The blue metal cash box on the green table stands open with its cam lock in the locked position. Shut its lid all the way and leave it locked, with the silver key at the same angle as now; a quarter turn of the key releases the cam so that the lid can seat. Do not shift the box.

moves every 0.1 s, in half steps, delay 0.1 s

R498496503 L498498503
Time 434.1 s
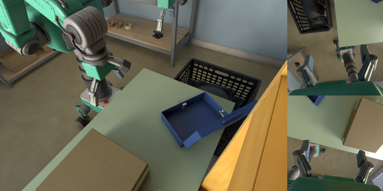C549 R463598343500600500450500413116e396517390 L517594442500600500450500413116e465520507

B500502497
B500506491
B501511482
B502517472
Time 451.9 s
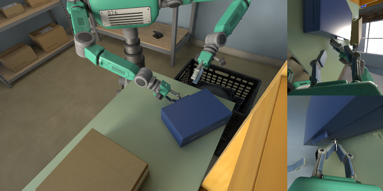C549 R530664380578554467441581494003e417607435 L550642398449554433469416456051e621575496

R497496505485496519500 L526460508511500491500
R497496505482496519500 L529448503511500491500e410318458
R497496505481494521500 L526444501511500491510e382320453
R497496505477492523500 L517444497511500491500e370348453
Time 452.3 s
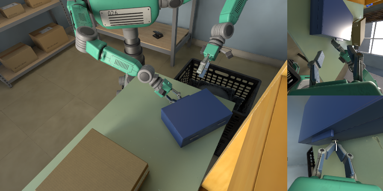C549 R530664380570560462431570482003e420600435 L557633399453562438464422450076e606542491

R497496505476490525500 L509450494511500491504e383390459
R498496506476486525500 L502460494507500493500e409430470
R498496506476484525500 L498474496505500496500e443462478
R498496506476484525500
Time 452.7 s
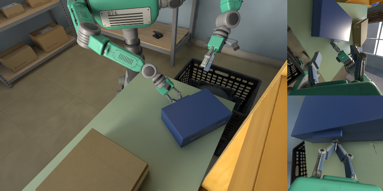C549 R531664380563565457422552465003e425596437 L558625398456568441461426445080e587524486

R497496505478482526500e517500507
R497496505480480525500 L498498503
R497496505483478522500
R497498505487480520500
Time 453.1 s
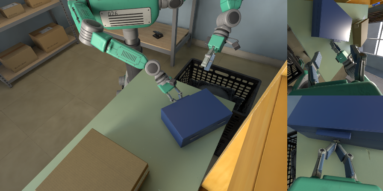C549 R531664380556569455421529445003e428594438 L558625398456568441460427445080e586524486

R497498505489486517500
R497498505493490514500
R497498505495494511524
hold
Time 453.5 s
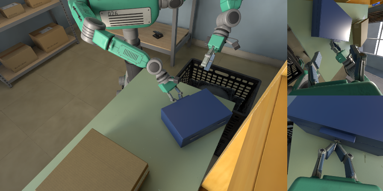C549 R531664380553572455422519440003e430593439 L558625398456568441460427445080e586524486

R497498505498498503500e506516502
Re502518501
hold
hold
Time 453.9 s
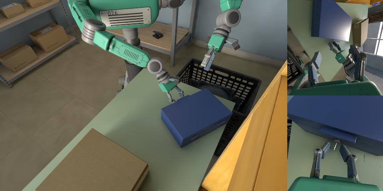C549 R531664380552572454422518440030e430594439 L558625398456568441460427445080e586524486

hold
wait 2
R488482511
R478466521500500500517
R467448531
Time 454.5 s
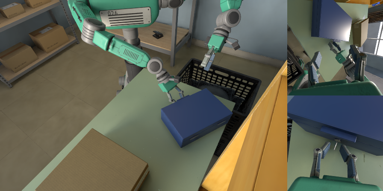C549 R529661382552572454422518439030e427590437 L558625398456568441460427445080e586524486

R461438536500500500540
R460428533
R465426530500500500540
R475436522500500500522
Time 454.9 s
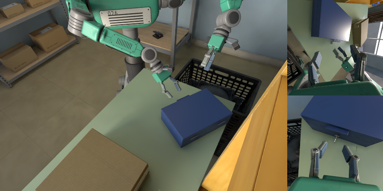C549 R522649388552572454422517439071e417575435 L558625398456568441460427445080e586524486

R485452514
R494472508
hold
hold
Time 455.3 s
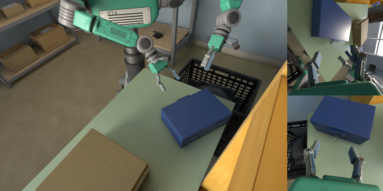C549 R520641390552572454422517439079e415570435 L558625398456568441460427445080e586524486

hold
R496496502
hold
hold
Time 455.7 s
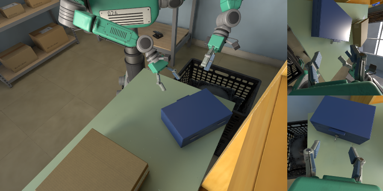C549 R520641390552572454422517439079e414570435 L558625398456568441460427445080e586524486

hold
hold
hold
hold
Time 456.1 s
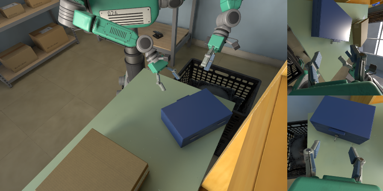C549 R520641390552572454422517439079e414570435 L558625398456568441460427445080e586524486

done
